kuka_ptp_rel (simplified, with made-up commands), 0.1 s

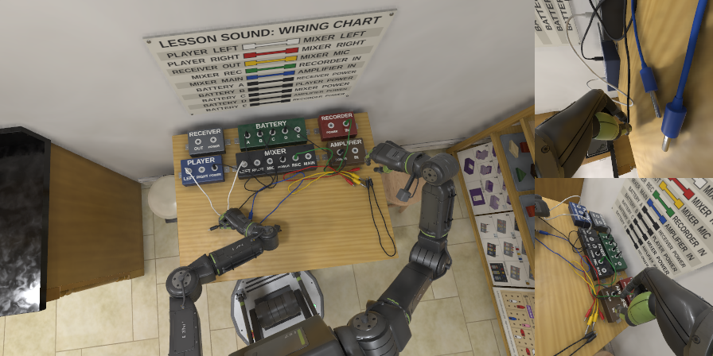R joints 20 59 21 97 76 -98 -22, 426 -478 1073, 0 2 -100, 91 42 1, 6, tips 15 32 124, 16 62 125, 6 44 74, -10 40 66, -22 39 60. L joints 61 -2 -102 78 15 -115 62, 463 47 850, 5 79 -62, -100 4 -3, 0, tips 14 -40 126, 16 -54 126, 6 -45 63, -10 -42 57, -22 -42 51. Torso joints 467. Base. Camera 339 -86 1965, 20 -8 -98, -38 -92 0

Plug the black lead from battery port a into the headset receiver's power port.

R: GRIP(5.8)
L: PTP_REL {A1 0.68, A2 0.02, A3 -0.48, A4 0.37, A5 0.93, A6 -0.07, A7 0.45}
L: GRIP(0.4)
L: SET_ring({ring_x 0.1, ring_y 0.6, ring_z 1.0})
